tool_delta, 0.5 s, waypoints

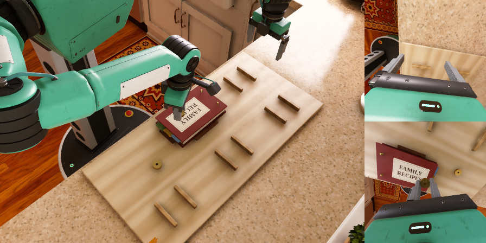R -6 720 544, -1 100 -1, -30 -1 -96, 24. L 273 739 827, 1 100 -1, 69 -1 -72, 110. Base. Camera 1751, 0 82 58, 100 0 0

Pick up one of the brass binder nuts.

R583395499500501430476 L500500500 B500500500
